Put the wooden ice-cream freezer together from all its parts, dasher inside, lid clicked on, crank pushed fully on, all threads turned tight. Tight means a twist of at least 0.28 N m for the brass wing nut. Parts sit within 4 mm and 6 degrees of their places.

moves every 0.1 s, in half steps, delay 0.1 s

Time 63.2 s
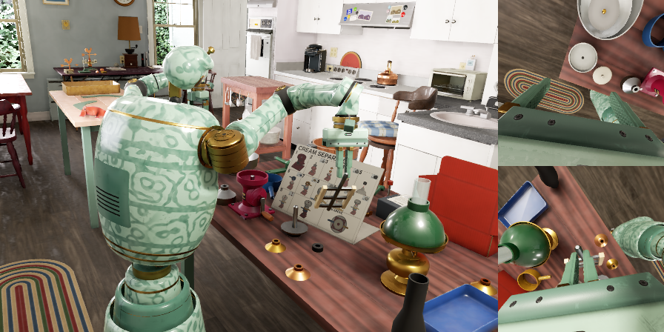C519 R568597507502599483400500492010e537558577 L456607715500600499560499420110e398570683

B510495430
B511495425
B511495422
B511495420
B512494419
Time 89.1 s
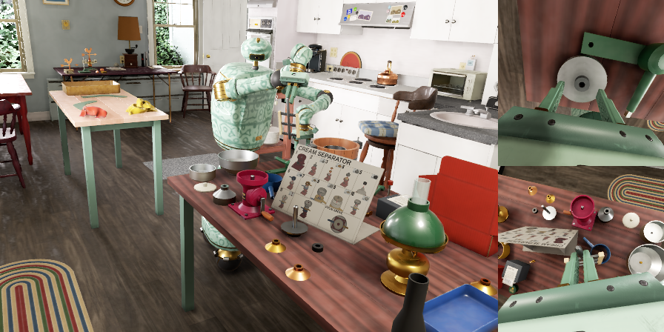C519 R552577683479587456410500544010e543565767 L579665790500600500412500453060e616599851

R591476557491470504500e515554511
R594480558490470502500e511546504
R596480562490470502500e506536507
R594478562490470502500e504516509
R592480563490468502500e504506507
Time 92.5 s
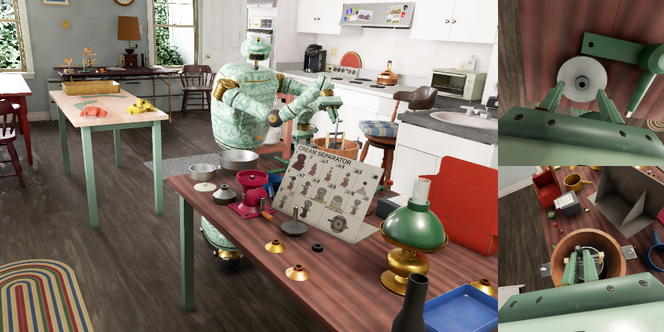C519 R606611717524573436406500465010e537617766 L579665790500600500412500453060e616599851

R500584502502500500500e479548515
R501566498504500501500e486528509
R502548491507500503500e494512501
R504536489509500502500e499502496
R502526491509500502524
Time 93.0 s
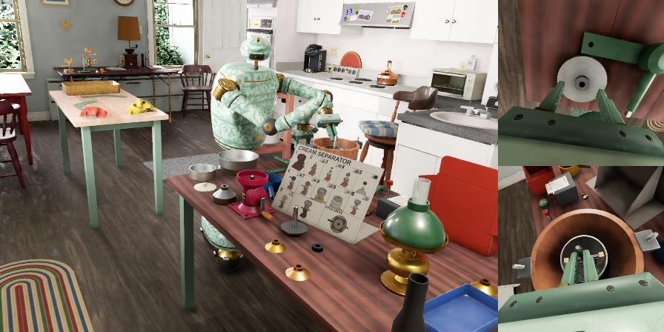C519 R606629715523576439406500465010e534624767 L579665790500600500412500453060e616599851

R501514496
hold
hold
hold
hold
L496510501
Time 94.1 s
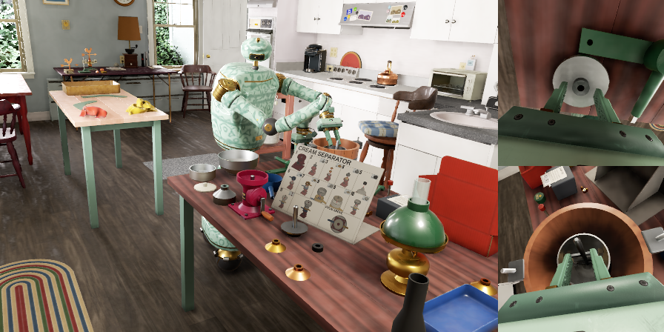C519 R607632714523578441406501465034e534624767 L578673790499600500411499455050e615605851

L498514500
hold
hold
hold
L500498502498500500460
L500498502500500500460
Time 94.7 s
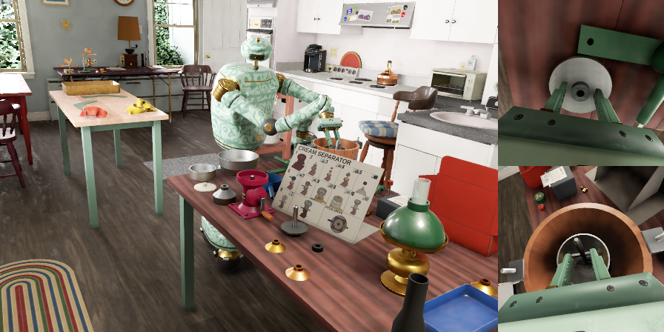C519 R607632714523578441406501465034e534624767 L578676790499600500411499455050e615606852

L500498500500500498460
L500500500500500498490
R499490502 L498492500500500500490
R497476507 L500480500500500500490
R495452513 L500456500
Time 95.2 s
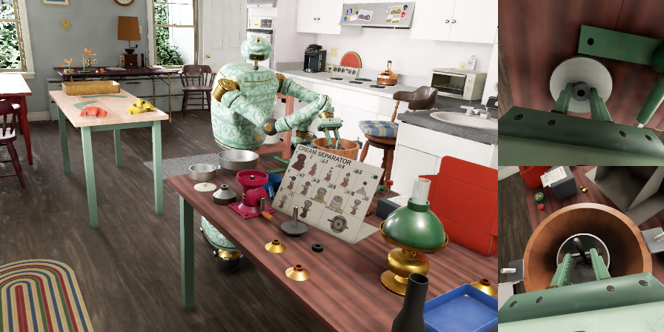C519 R607631715523578442406501465034e535623767 L578674790499600500410499455032e615605851

R492426518 L499434502
R493406516 L499432502
R496400507e520438479 L498448500
R496414501e515440478 L498470500
R498438499 L498486500
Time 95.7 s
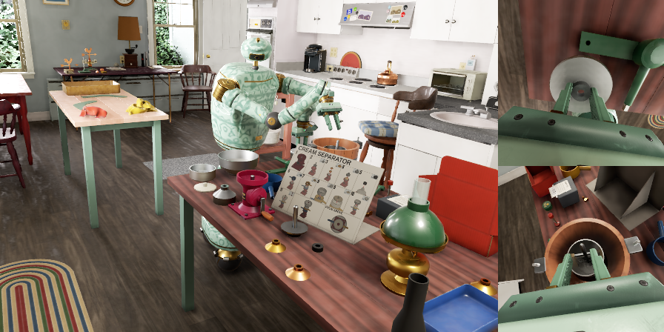C519 R606609717523578441406501465034e539610763 L578660790499600499411499455032e617595851

R498466500
R499484502
hold
hold
R500500500
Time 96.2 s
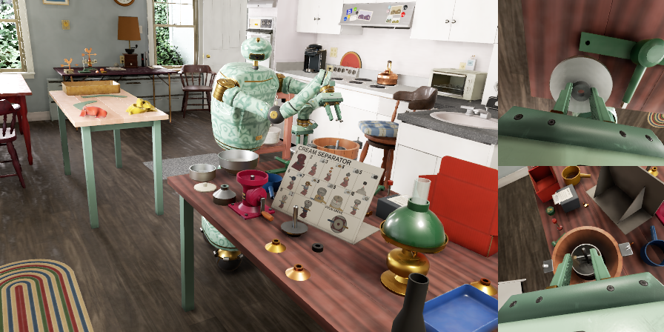C519 R605603718523578442406501465034e540607763 L578659790499600499410499455032e617595851

hold
hold
B500501499
B500505494
B501511486
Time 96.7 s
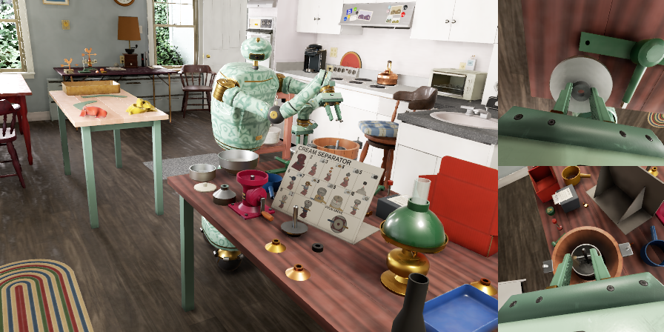C519 R605603717523578441406501465034e540607763 L578659790499600500410499456032e617595851

B501516478
R500498502 B502522471
B503527464
B503532457
B503536451
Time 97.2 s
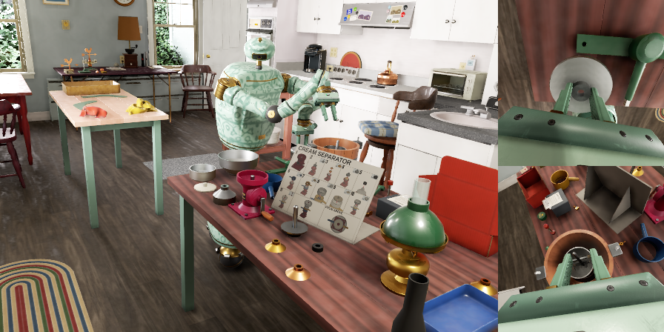C519 R597603714516578439403501477034e538607767 L579660790499600500406499467032e625595845

B504541445
B505545441
B506549435
B507553430
B507555426
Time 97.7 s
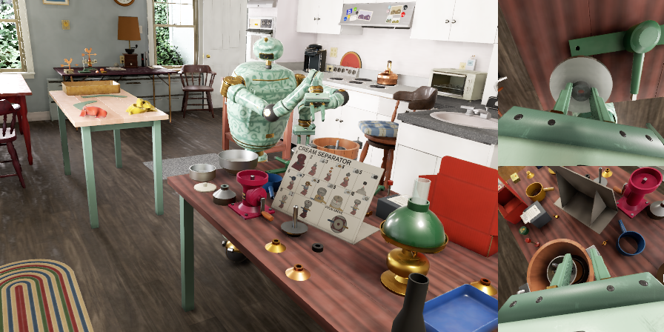C519 R580603710501578437400501500034e535607775 L580659788499600500401499490032e638595831

B507557423
B508559420
B508561418
B508563416
B508563416
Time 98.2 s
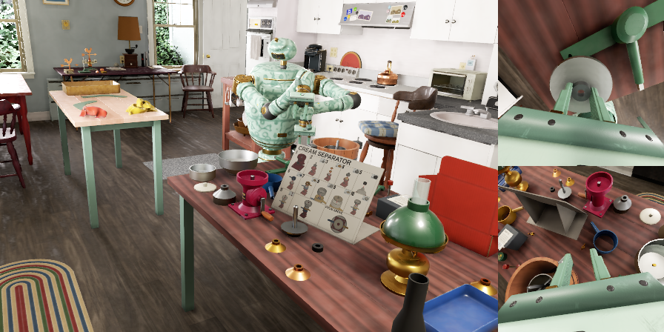C519 R557603710482578440405501530034e534607786 L581660785499600500402499520032e649595809

B509563417
B509562417
B508561417
B508559420
B508559421
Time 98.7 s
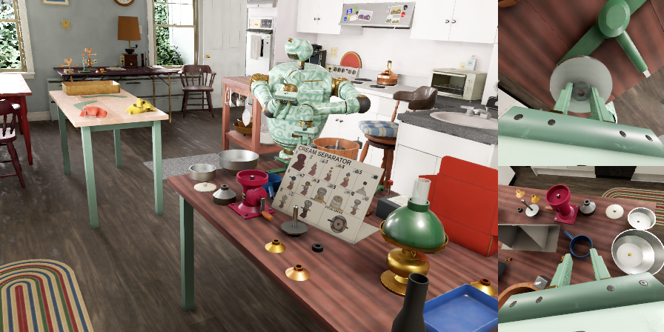C519 R536603718465578448418501558034e537607797 L581659782499600500413499549032e653595783

B507556426
B506553429
B506550433
B505546439
B504542445
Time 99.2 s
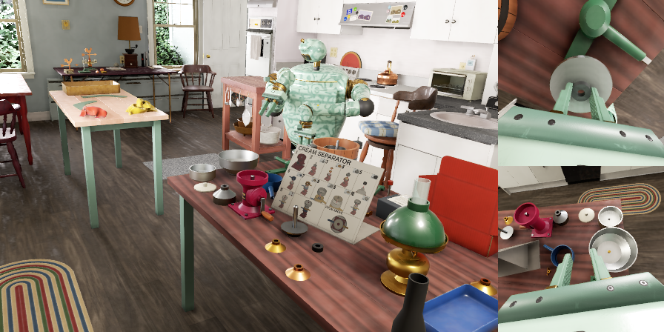C519 R520603729452578459436501577034e542607806 L580659780499600501429499570032e650595762

B504537451
B503532457
B503527463
B502522470
B501517478
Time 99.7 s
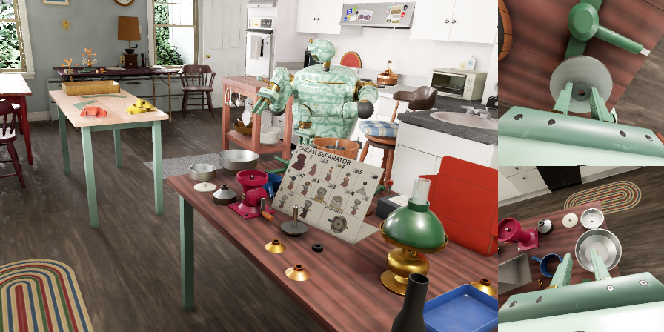C519 R512603738447578467449501586034e545607810 L579660778499600501440499580032e646595750

B501511485
B501506492
hold
hold
hold
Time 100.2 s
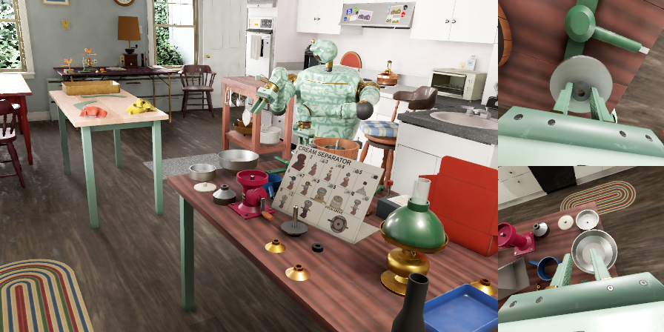C519 R511603739446578469451501587034e546607811 L579660778499600501443499582032e645595748

L500482502
L500464502
L500436502
L502412501
L502396500
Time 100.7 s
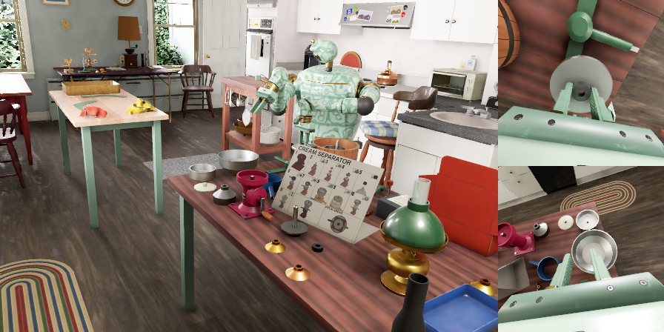C519 R511603739446578469451501587034e546607811 L579647778499600501443499582032e645585747

L503392497
L507396486e513432503
L514400472500504500500e525444500
L524414451500506500500
L532430433500506498500
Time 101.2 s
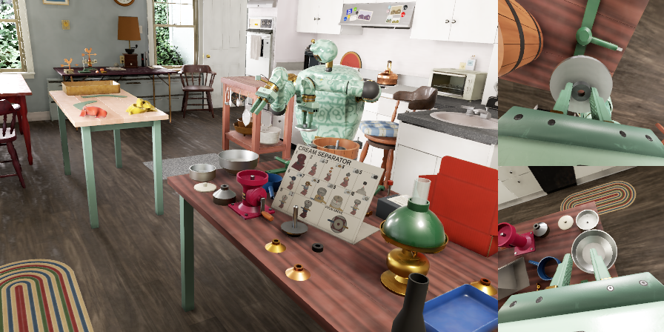C519 R511603740446578469451501587034e546607811 L582620771499600501445499583032e651568747

L537454420500508498500
L540472409500510498500
L543488404500510500500
L545500403500510500500
L545506403498510499500
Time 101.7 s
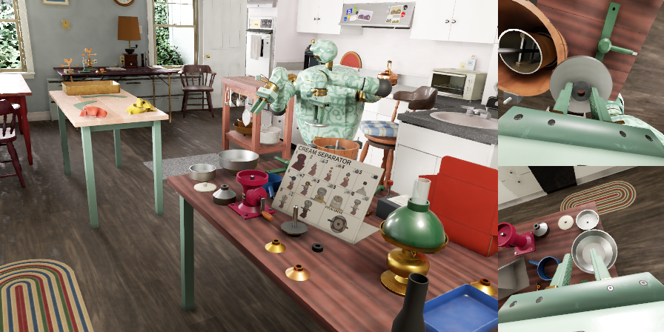C519 R511603739446578469451501587034e546607811 L593614747499600502452498588032e665568745

L543506402498510499500
L543504404498510500500e525526494
L544504406498510500500e521528495
L542504408498508499500
L537504413498508499500
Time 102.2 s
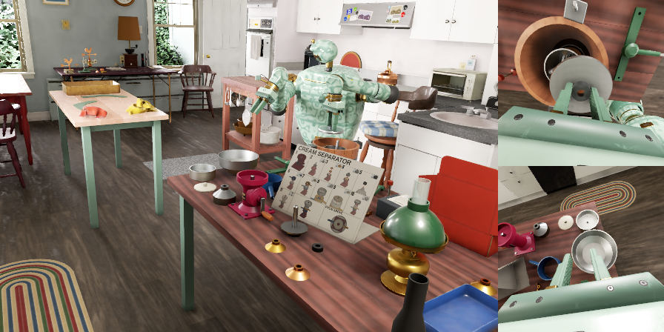C519 R511603739446578469451501587034e546607811 L605615721500600501461499592032e672575743

L528504436498506500500
L519502459498504500500
L508500482
L501498496
hold
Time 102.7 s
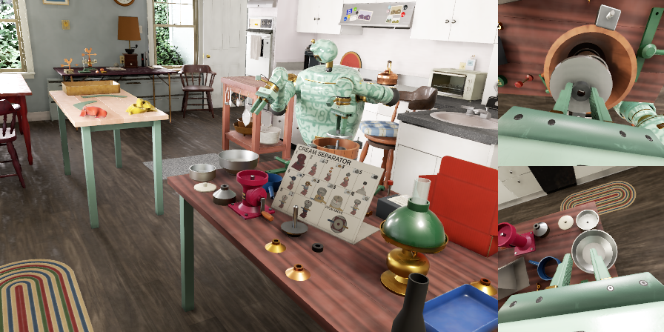C519 R511603739446578469451501587034e546607811 L610616710500600500464500593032e672577743

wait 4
L499498502
hold
hold
hold
L498512499
L495528497502500501500
L495536497
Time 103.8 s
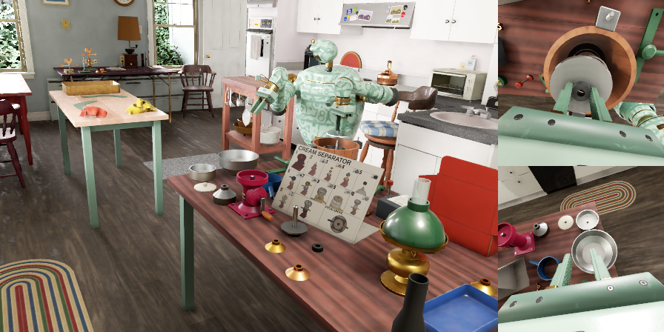C519 R511603740446578469451501587034e546607811 L609618710500600500464500593032e671578743

L496538501
L496534511
L496532517
L495528524
L493526524
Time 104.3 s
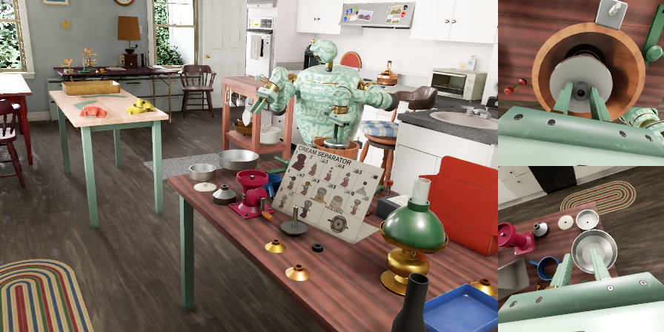C519 R511603739446578469451501587034e546607811 L608628712499600501464499593032e673584743

L496528517
L498528509
L501528504
L499530504500502502500
L499530502
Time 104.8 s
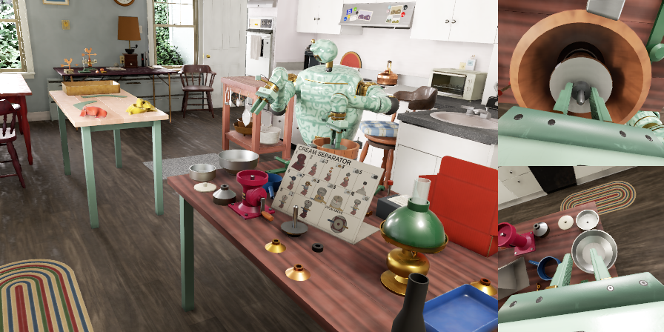C519 R511602739446578469451501587034e546607811 L607635715499600501464499593032e674588743

L499536502
L499538502
L499536502
L499524502
L499512504
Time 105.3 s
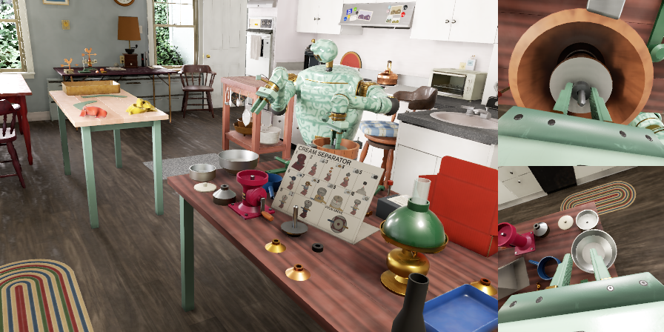C519 R511602740446578468451501587034e546607811 L607635715498600500464500593032e674588743

L499500504
L499488504
L499486504
hold
hold
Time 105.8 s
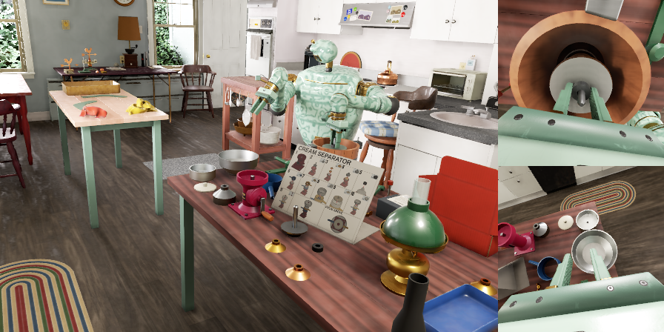C519 R511603739446578469451501587034e546607811 L607634715499600500464499593032e673587743

hold
L500496502
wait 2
L500504502
L500510502502500500524
L500508502
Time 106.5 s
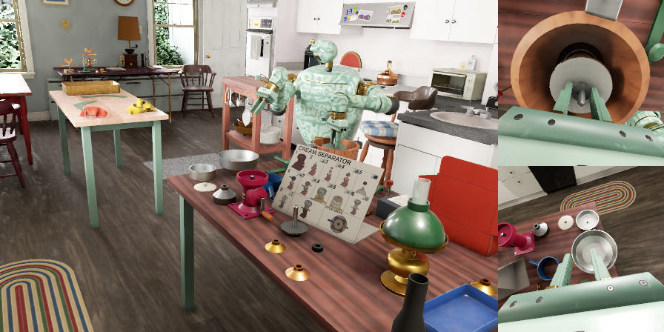C519 R511603739446578469451501587034e546607811 L607635715499600501464499593032e673587743

hold
hold
L500498502
L500484502
L500464502
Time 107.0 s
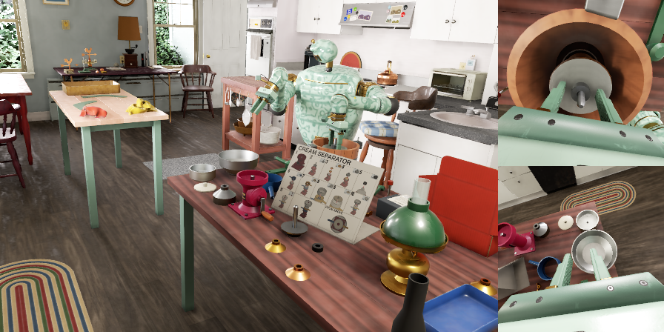C519 R511603739446578469451501587034e546607811 L607635715499600501464498593056e673587743

L502436501
L499416504498506500500
L489416513498518500500
L475434526500528498505
L455472543500532498500
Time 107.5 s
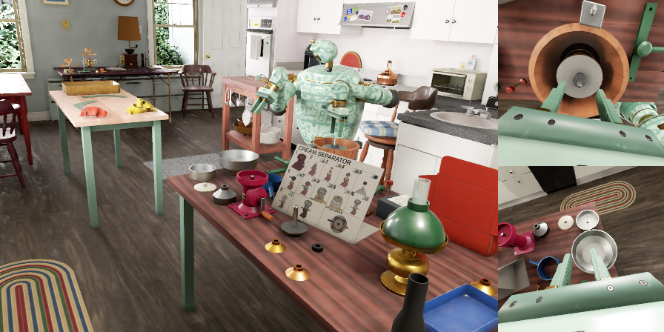C519 R511603740446578469451501587034e546607811 L605617717499600500473499596056e670576743

L437506558500534498510e455512502
L429526568500534500500e447526502
L428534570500532500514
L428534570500530500500
L428534570500532500504
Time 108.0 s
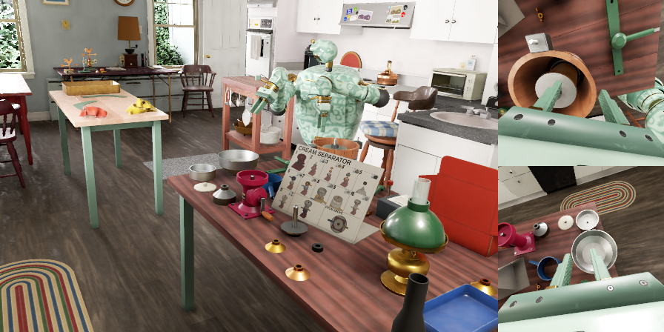C519 R511603739446578469451501587034e546607811 L588620733500600500503500600070e656580745

L427538568500532500500
L429542566500530500503
L435552564500528500500
L443564556500526500500e445556527
L453578546500522500500
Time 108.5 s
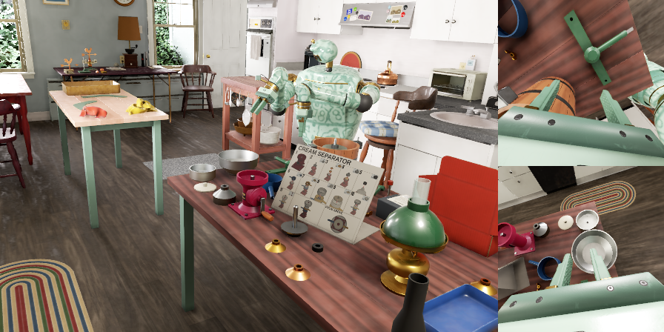C519 R511603740446578469451501587034e546607811 L569633751501600501531499595077e638590750

L463588535499516502503
L475594524499510502500
L487590513500506500500
L495570505
L498546500
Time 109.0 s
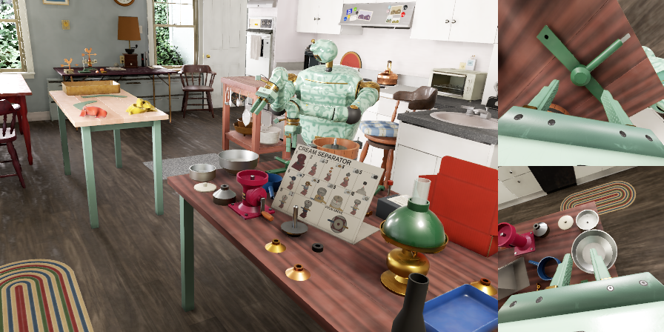C519 R511603739446578469451501587034e546607811 L561656758501600501542499591080e632606757

L502522500
hold
hold
hold
hold
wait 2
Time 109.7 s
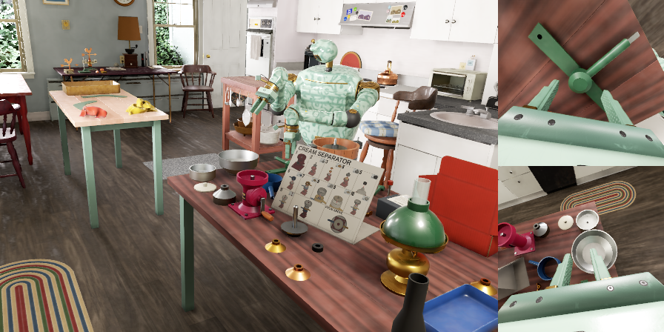C519 R511603739446578469451501587034e546607811 L561660758501600500542499591080e633608757

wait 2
L502508500
L504522499500500502500
L503538497
L503548497500500502494
L502548500
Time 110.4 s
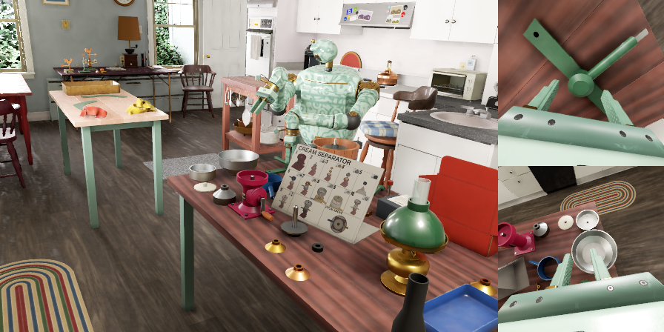C519 R511603739446578469451501587034e546607811 L562668757500600501542499591074e634612758

L500540502500500502496
L500530502
L500522500500500500500
L500512500
hold
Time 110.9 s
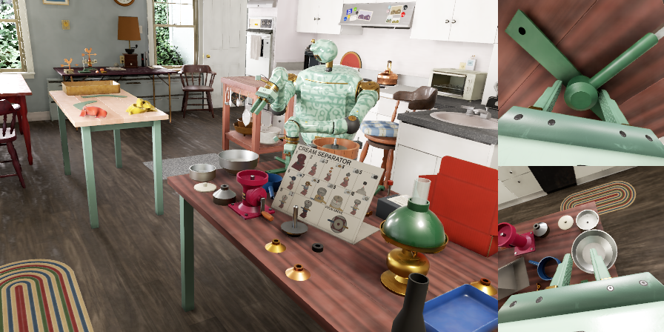C519 R511603739446578469451501587034e546607811 L562676757499600501542499591070e634616760

hold
L502498501500500500460
L502500501500500500460
L500500500500500500460
L500500500500500500490
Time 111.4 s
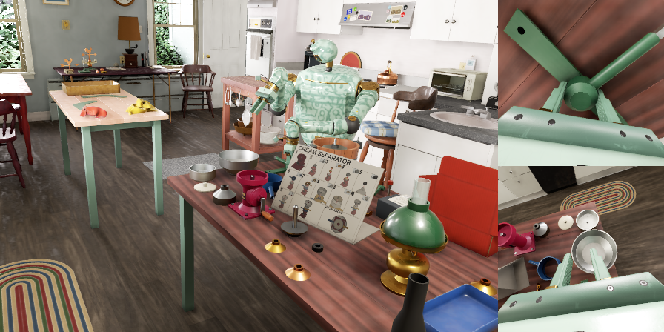C519 R511603740446578469451501587034e546607811 L562676758499600501542499591053e634616760

L500496500500498500490
L502482500500498500490
L506462501500494500500
L519430502500482502500
L533402503500470502500
L541392499498462500500
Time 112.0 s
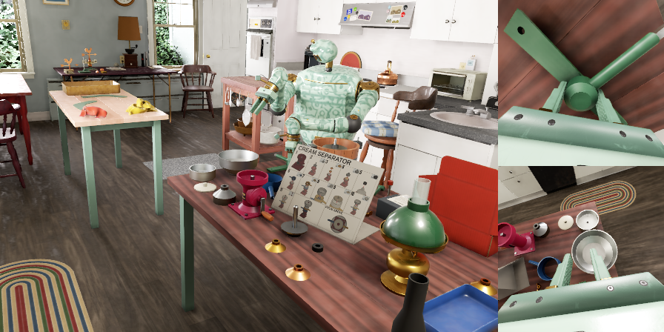C519 R511603739446578469451501587034e546607811 L565667757499600501533499595053e639610755

L543394498500460500500
L543398498500462502500
L541398499500462502500
L541398501500460502500e536428477
L543396498500460502500e537426481
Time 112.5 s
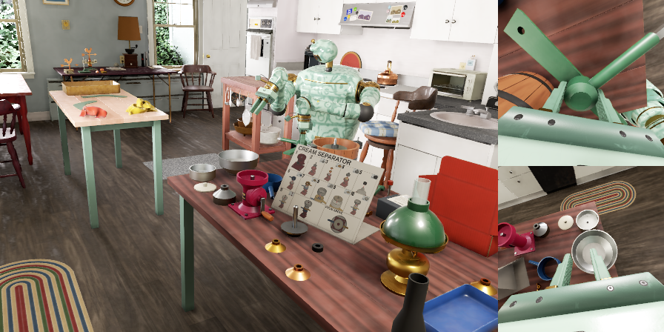C519 R511603739446578469451501587034e546607811 L576642756499600501496499600053e649592747

L542398496500462500500e538422487
L541404493500462500500e539422493
L540414485500462502500e542430496
L540424476500462502500e543440498
L541434464499460502500e543448500
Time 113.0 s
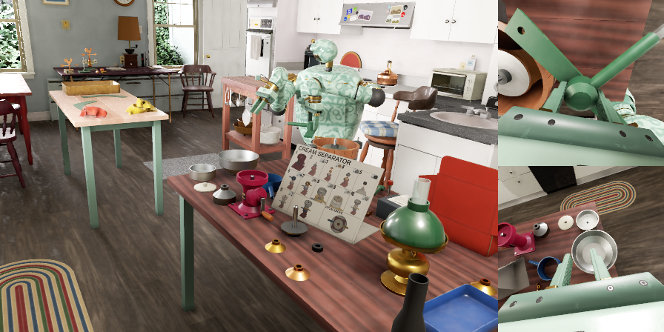C519 R511603739446578469451501587034e546607811 L587619753499600501461499592053e659574745

L541444454498460500500e544456502
L540456442500460500500e542468503
L538466434500462502500e537482502
L536478424499462502500e533492501
L536488416498462500500e525496500
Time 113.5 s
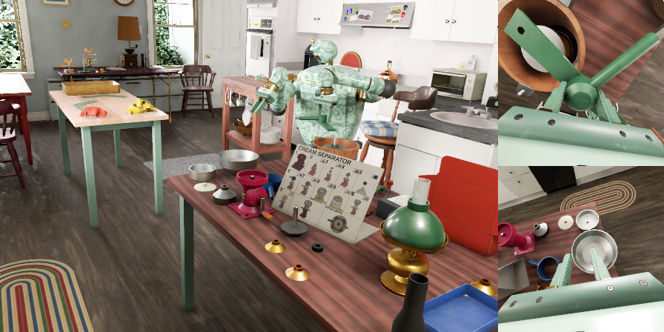C519 R511603739446578469451501587034e546607811 L598609738499600501431499572053e669567745

L537492409498462500500e518502500
L537494409499460502500e512502499
L534502416499460502500e506504499
L528512428498464500500e500510498
L518520453498470500500e497514497
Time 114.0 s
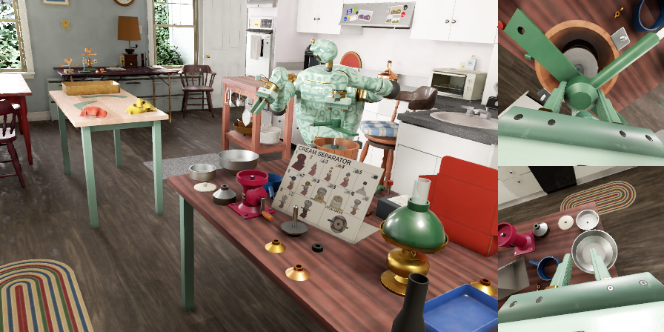C519 R511603739446578469451501587034e546607811 L607611714500600500409499542053e672569744

L506524482498474500500e501512498
L502512500498454500500e504498501
L499498504500430502500e503484503
L499488502499420502500
L499490504499418502500
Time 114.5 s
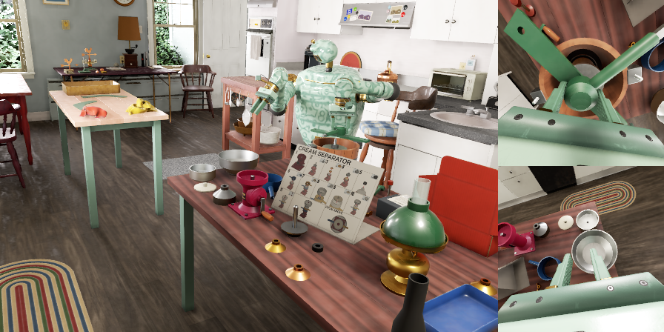C519 R511603739446578469451501587034e546607811 L609617710500600501400500495053e672569744

L501490504499418502500
L500490502499418502500
L500490502498416500500
L501490504500424500500
L501490504498454500500
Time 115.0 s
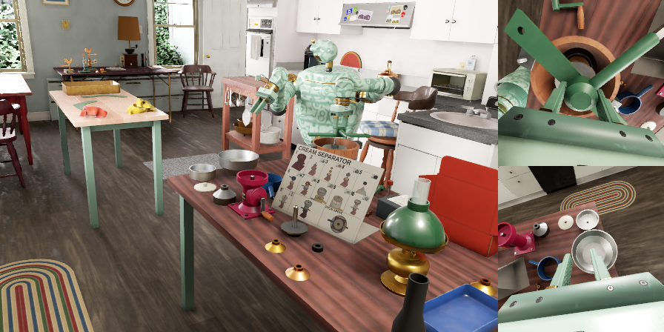C519 R511603739446578469451501587034e546607811 L609617710500600500433500425053e672563746

hold
hold
L500492502500500500500
hold
hold
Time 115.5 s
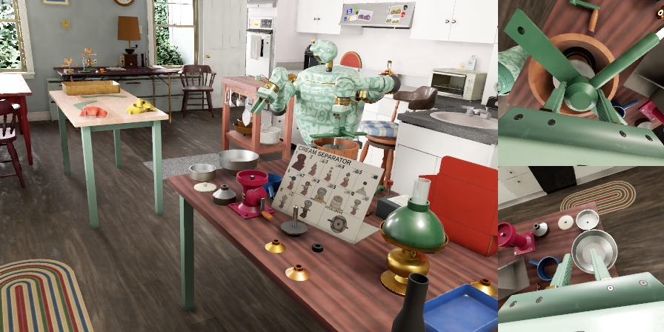C519 R511603739446578469451501587034e546607811 L609617710500600500444500417053e672563746

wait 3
L501490504
hold
L501490504
hold
hold
L497494513
L493500524
L492504528500500498500
